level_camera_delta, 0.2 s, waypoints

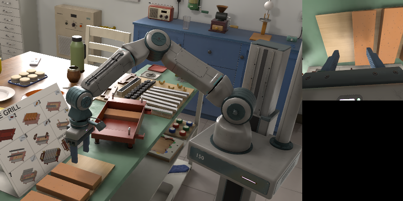R -202 708 1008, 0 100 0, -35 0 -94, 66. Base. Camera 802, 3 43 90, 100 -7 0

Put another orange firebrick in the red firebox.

R492518471500502500500 B500500500
